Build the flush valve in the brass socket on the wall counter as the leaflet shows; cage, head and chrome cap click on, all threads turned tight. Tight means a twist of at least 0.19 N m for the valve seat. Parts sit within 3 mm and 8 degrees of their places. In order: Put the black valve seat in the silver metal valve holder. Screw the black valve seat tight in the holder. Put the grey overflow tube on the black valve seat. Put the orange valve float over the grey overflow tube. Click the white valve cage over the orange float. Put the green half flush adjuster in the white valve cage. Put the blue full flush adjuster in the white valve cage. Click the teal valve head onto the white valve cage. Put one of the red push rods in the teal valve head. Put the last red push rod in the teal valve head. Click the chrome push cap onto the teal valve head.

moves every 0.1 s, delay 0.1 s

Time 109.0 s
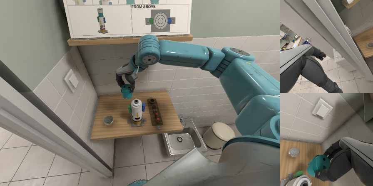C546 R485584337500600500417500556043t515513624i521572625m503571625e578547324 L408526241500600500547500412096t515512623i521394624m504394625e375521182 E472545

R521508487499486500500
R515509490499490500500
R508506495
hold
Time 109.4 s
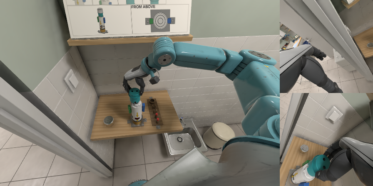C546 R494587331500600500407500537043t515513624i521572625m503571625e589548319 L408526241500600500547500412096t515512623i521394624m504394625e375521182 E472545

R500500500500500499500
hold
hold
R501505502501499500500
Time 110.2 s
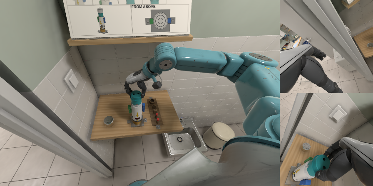C546 R495591332501600503406500534043t515513624i521572625m503571625e590550318 L408526241500600500547500412096t515512623i521394624m504394625e375521182 E472545

R500515500
R501516500
R501520500t503539489i500477492
Rt503541488i500476492m501488496
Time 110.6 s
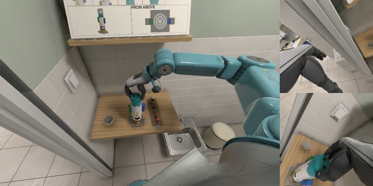C545 R495595332500600504406498534043t515512624i521571625m503570624e590551318 L408526241500600500547500412096t515512623i521394624m504394625e375521183 E472545

Rt504545487i499475492m501488497
R502513500t504546486m501487496
R502507500i499475492
R502502501
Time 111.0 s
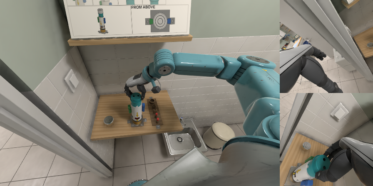C545 R495594332500600503406499534043t515512624i521571625m503569624e590551318 L408526241500600500547500412096t515512623i521394624m504394625e375521182 E472545

R501499500t504544487
R501498500t503542488i499476492m501488496
Rt503539490i498477493m500488497
Rt502536491i498479494m500489497
Rt502534492i498480494m500490497
Rt502525496i499485496m501492498
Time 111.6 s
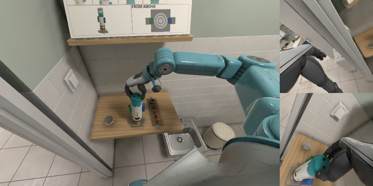C546 R495594331501600502406500534043t515513624i521572625m504570625e590551318 L408526241500600500547500412096t515512623i521394624m504394625e375521182 E472545

Rt500509499i500495499m500497499
Rt500499500i501500500m500501500
R500499500500499499500t500499500i500501500
R500498500i500501500m500501500
R500489500t500506500i499498500m501500500e501493501
R502480500t500516498i499492498m501496499e501489501
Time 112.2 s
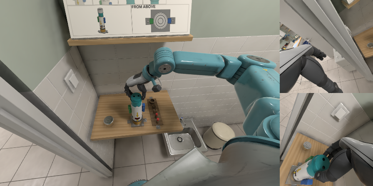C546 R495594331501600503406500533048t515510624i521574625m503572625e590551318 L408526241500600500547500412096t515512623i521394624m504394625e375521182 E472545

R513479501499499500500t501527496i499484497m501492498e511489495
R526484503499498500500t502530493i500484496m500493498e522490487
R539490504499497500500t500495501i501508501m500506501
R547500504499495500500
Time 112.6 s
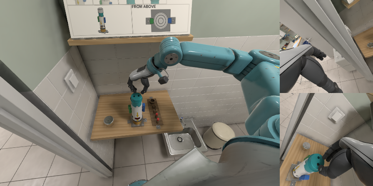C546 R501586332501600502405500532014t516534621i520561623m504566623e595546315 L408526241500600500547500412096t515512623i521394624m504394625e375521182 E472545

R544516504499494500500i500514503
R536532504500494500500t499492501i500505501
R527544504499494500500
R520550505499494500500
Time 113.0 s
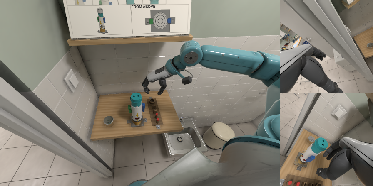C545 R517589334500600501403500525038t516521624i521574625m504574625e609545303 L408526241500600500547500412096t515512623i521394624m504394625e375521182 E472545

R515552505500494500500
R512552505500494499500
R508552504500494499500
R505550503500494500500
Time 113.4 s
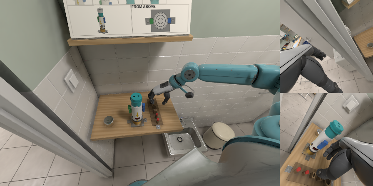C546 R526614336501600501401500515040t515519624i521574625m504574625e611548301 L408526241500600500547500412096t515512623i521394624m504394625e375521182 E472545

R502540502500495500500
R500528501500496500500
R499515501
hold
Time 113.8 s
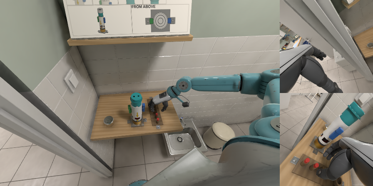C546 R527630337501600500400501508040t515519624i521574625m504574625e607554304 L408526241500600500547500412096t515512623i521394624m504394625e375521182 E472545

R500500500
hold
R500501500t500503500i500497500m500497500
R499507499t500505500i500495500m500495500
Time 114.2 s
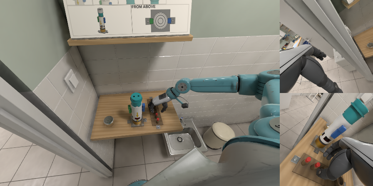C546 R527632337500600500400500507040t515519624i521574625m504574625e607555304 L408526241500600500547500412096t515512623i521394624m504394625e375521182 E472545

R498513498i500495500e495503504
R498516499t500504500i500495500m500495500
R499514500t500503500i500495500m500495500
R501510499t500503500i500495500m500495500
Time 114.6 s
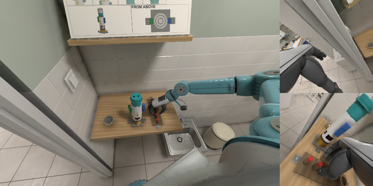C546 R526637336500600500400500507030t515524624i521569625m504569625e605556305 L408526241500600500547500412096t515512623i521394624m504394625e375521182 E472545

Rt500503500i500495500m500495500
Rt500504500i500495500m500495500
Ri500495500m500495500
Rt500504500i500495500m500495500
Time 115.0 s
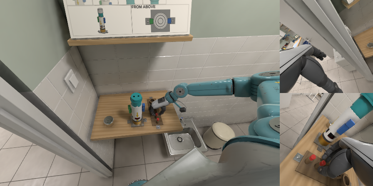C546 R527640336501600500400500507021t515527624i521563626m504563625e605557305 L408526241500600500547500412096t515512623i521394624m504394625e375521182 E472545

Rt500504500i500494500m500495500
Rt500504500i500494500m500495500
Rt500504500i500494500m500495500
Rt500499500i500499500m500495500
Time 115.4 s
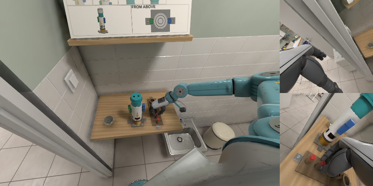C546 R526640336500600500400500507011t516531624i521557626m504557625e605557305 L408526241500600500547500412096t515512623i521394624m504394625e375521182 E472545

Rt500499500m500495500
Rt500506499i499494498m500499499
Rt501511497i499491497
hold
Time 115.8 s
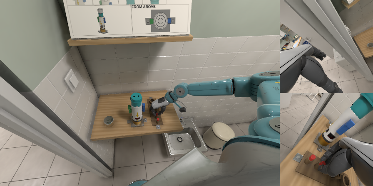C546 R526639336500600500400500507008t515531624i521556626m504553626e605557305 L408526241500600500547500412096t515512623i521394624m504394625e375521182 E472545

Rt501511497i500491497m500498499
R500498500t501510498m500497499
R500491500500500501500i499491497
R500481500
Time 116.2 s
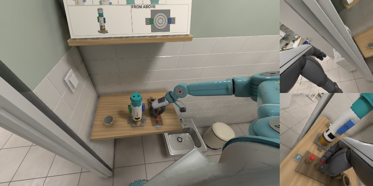C546 R526639336501600500400500507006t515533624i522555626m504554625e605557305 L408526241500600500547500412096t515512623i521394624m504394625e375521182 E472545

R499471500
R498462500499501500500
R495454499499503500500
R491449498500505500500
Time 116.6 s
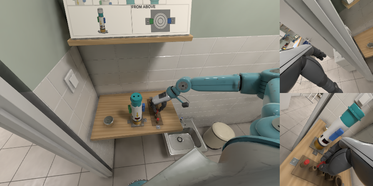C546 R526627336500600500400500508006t515533625i521555626m504553625e608553304 L408526241500600500547500412096t515512623i521394624m504394625e375521182 E472545

R486448497500507500500t502511497i499490497
R482448497499510500500i499491497
R480448497499511500500t503512496i499490496
R479449496500511500500t503513496i499489496m500497499
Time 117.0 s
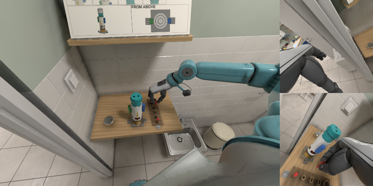C546 R521605335500600500402500518006t515533625i521555626m504553625e609548303 L408526241500600500547500412096t515512623i521394624m504394625e375521182 E472545

R478450496500511500500t503514495i499489495m500497498e487490514
R476453496500512500500
R472465495500512500500t503513496i499488495
R469481495500512500500
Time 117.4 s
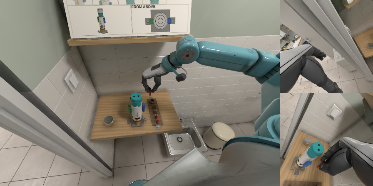C546 R511583333500600500406500535005t515534624i521555626m504553625e604544309 L408526241500600500547500412096t515512623i521394624m504394625e375521182 E472545

R470496495500510500500
R475505496500507500500
R486506497t502511497i498490497m500498500
R496502499500501501500t502509498i498491497m500499500
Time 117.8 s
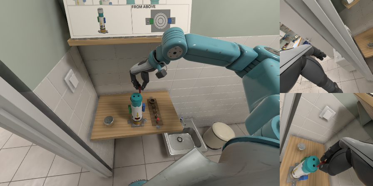C546 R499580332500600500412500548005t515534624i522554626m504553624e592544317 L408526241500600500547500412096t515512623i521394624m504394625e375521182 E472545

hold
hold
R502506500499500502500t503510497
R503512500498500503500
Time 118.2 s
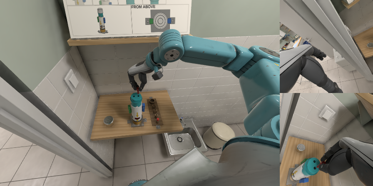C546 R498580331499600500413499549006t515533625i521555626m504553625e591545318 L408526241500600500547500412096t515512623i521394624m504394625e375521182 E472545

R503515500499500503500
R501516500
R500515500
R500512500
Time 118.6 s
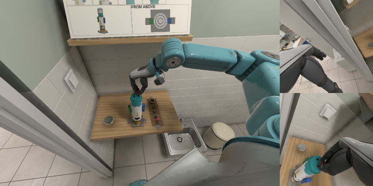C546 R498586331496600499413497549006t515533624i521555626m504553625e594547316 L408526241500600500547500412096t515512623i521394624m504394625e375521182 E472545

R501507499
hold
R500500500
hold
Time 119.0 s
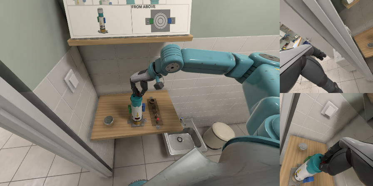C546 R499589331496600499413497549006t515533624i521555626m504553625e595548315 L408526241500600500547500412096t515512623i521394624m504394625e375521182 E472545

Rt501507498i500493497
R500500500500499500500t500502499i500497499m500499500
Rt500499500i500501500m500501500
Rt500499500i499502500m500502500
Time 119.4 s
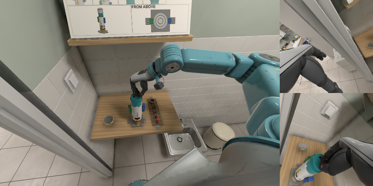C546 R499589331496600499413497549006t515533624i521555626m504553625e595548315 L408526241500600500547500412096t515512623i521394624m504394625e375521182 E472545

R500499500t500498500i499502500m500503500
R500490500500499499500t500498500i500502500m500503500
R501481501t500495500i500507500m500508500
R510481505t500490500i500513499m500513500
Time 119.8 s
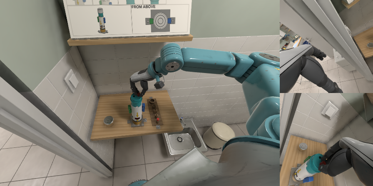C546 R499588331496600499412497548011t515531624i520558626m504556625e594548315 L408526241500600500547500412096t515512623i521394624m504394625e375521182 E472545

R521487509t500486500i500516499m500517500
R532501511500498499500t500490500
R538516510500497499500t500496500
R535531504500496499500t500501500
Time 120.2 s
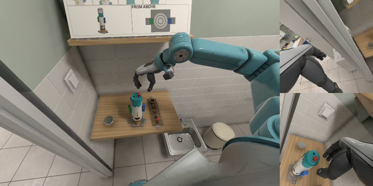C546 R505582334497600499412497547036t515520625i521571626m504570625e601545311 L408526241500600500547500412096t515512623i521394624m504394625e375521182 E472545

R529541498500496499500
R524546494501496499500
R520548492501496499500i500499500
R517549490500496499500
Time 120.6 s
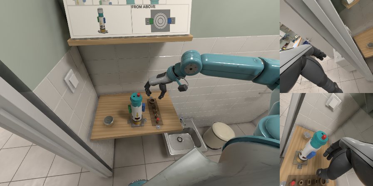C546 R520599334498600499409499541041t515519624i521575625m504574625e611546301 L408526241500600500547500412096t515512623i521394624m504394625e375521182 E472545

R515550490500496498500
R512550490500496499500
R508547491500496499500
R505538493
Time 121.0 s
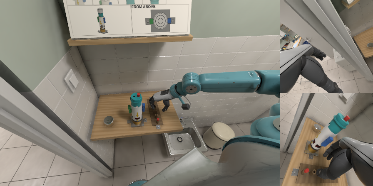C546 R527621330500600499407500536040t515519625i521574625m504574625e613548298 L408526241500600500547500412096t515512623i521394624m504394625e375521182 E472545

R502527495500498500500
R500513498
R500504499
R500500500
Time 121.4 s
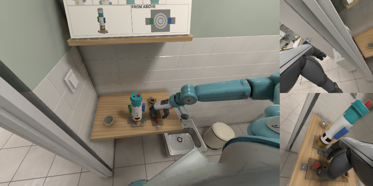C546 R528633328500600499405500532040t515519625i521574625m504574625e611552300 L408526241500600500547500412096t515512623i521394624m504394625e375521182 E472545

hold
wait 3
R500499501
hold
hold
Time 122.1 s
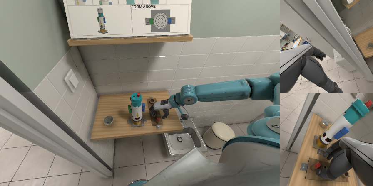C546 R528633328500600499405500532040t515519625i521574625m504574625e611552300 L408526241500600500547500412096t515512623i521394624m504394625e375521182 E472545

hold
R499507499t500505500i500495500m500495500e497499504
R498514498501500500500e495504505
R499517499t500505500i500495500
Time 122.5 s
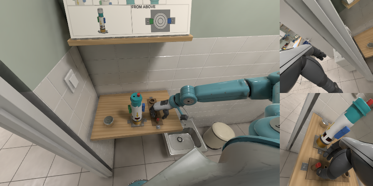C546 R527635328500600500405500533036t515521625i521572625m504572625e611552300 L408526241500600500547500412096t515512623i521394624m504394625e375521182 E472545

R500516499t500505500i500495500m500495500
R500509500t500505500i500495500m500495500
Rt500505500i500495500
Rt500505500i500495500m500495500
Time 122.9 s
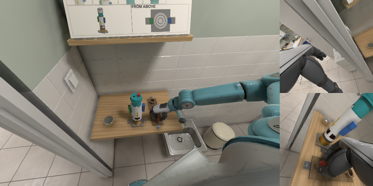C546 R527640328500600500405500532024t515527625i521565625m504566625e609555301 L408526241500600500547500412096t515512623i521394624m504394625e375521182 E472545

Rt500505500i500495500m500495500
Rt500504500i500495500m500495500
Rt500505500i500494500m500495500
Rt500505500i500494500m500495500
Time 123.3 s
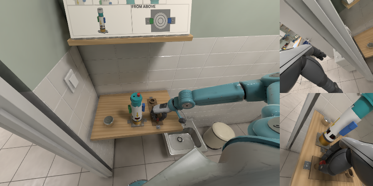C546 R527640328500600500405500532013t515532625i521560626m504560625e609555301 L408526241500600500547500412096t515512623i521394624m504394625e375521182 E472545

Rt500500499i500494500m500495500
Rt500499499i500499499m500495500
Rm500495500
Rt500502500i500497499m500499500
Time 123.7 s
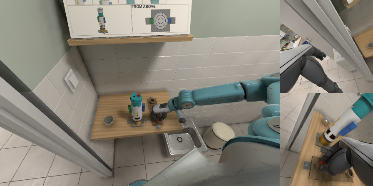C546 R527640328500600500405500533010t515531624i521557626m504554625e609555301 L408526241500600500547500412096t515512623i521394624m504394625e375521182 E472545

Rt501508498i500493498m500500499
Rt501512497i500490497m500499498
Rt502515495i499489496m501498498
R500499500t502514496
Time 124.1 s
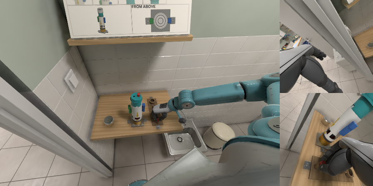C546 R527640328500600500405500533006t514533624i522556626m504553624e609555301 L408526241500600500547500412096t515512623i521394624m504394625e375521182 E472545

R500491500i499489496
R500481500
R500470500
R499462500500501500500
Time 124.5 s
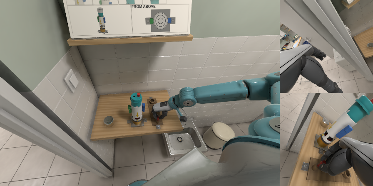C546 R527634327500600500405500533005t514534624i522556626m505553624e610553301 L408526241500600500547500412096t515512623i521394624m504394625e375521182 E472545

R494455500500502500500
R490449500499503500500
R485447499499505500500
R481448498500507500500t504512496m500497499
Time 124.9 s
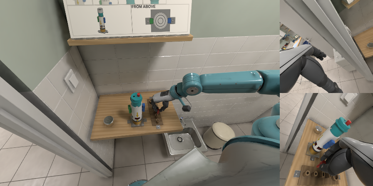C546 R524614327500600500407500536005t514534624i522556626m505553624e613547298 L408526241500600500547500412096t515512623i521394624m504394625e375521182 E472545

R479450497500508500500
R477451496500508500500
R474451494500509500500e480495523
R471454493500510500500
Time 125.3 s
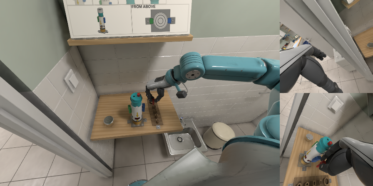C546 R515592326500600500412500547005t515534624i522556626m505553624e610546303 L408526241500600500547500412096t515512623i521394624m504394625e375521182 E472545

R464461493500512500500
R459471494500514500500
R461487503500515500500
R469501512500515500500
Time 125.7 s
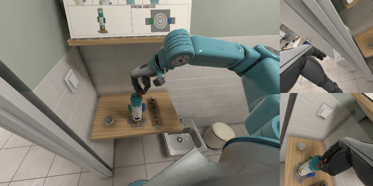C546 R499577324500600500422500563005t515534624i522556626m505553624e593544317 L408526241500600500547500412096t515512623i521394624m504394625e375521182 E472545

R482509517500513500500
R494511518500510500500
R499508512
R500503504501502501500t504513496
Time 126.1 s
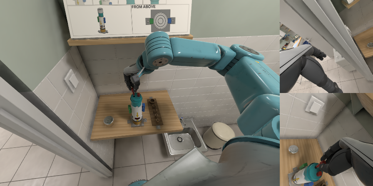C546 R493580330501600499434501575005t515534624i522556626m505553624e580545323 L408526241500600500547500412096t515512623i521394624m504394625e375521182 E472545

hold
hold
hold
hold
R502506499502500502500
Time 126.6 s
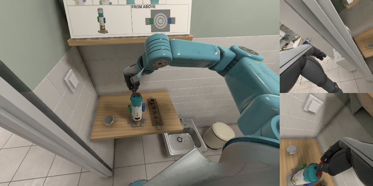C546 R493580331500600500435500576005t515534624i522556626m505553624e581546323 L408526241500600500547500412096t515512623i521394624m504394625e375521182 E472545

R503512499503500504500e511504495
R502515499
R501516499501500501500
R500515500
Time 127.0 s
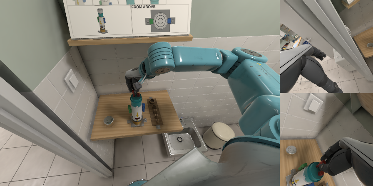C546 R493585331496600503435495576005t515534624i522556626m505553624e583547322 L408526241500600500547500412096t515512623i521394624m504394625e375521182 E472545

R500512500t505513496
R500507500
hold
hold
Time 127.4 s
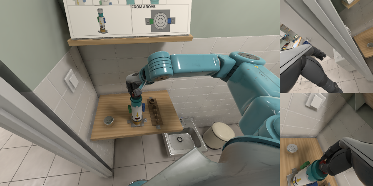C546 R493590331496600504435495576005t516534624i522556626m505552624e584550321 L408526241500600500547500412096t515512623i521394624m504394625e375521182 E472545

R500500500
Rt502510497i498491497m500499499
Rt501503499i499497499m500499500
Rt500499500i500501500m500501500
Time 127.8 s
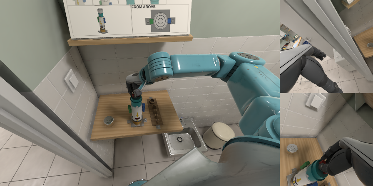C546 R493590331496600504435495576005t517534624i522556626m505552624e584550321 L408526241500600500547500412096t515512623i521394624m504394625e375521182 E472545

Rt500499500m500502500
R500498500500501500500t500498500i501501500m500503500
R500490500t500498500i500502500m500503500
R499483499t500494500i500507499m500508501
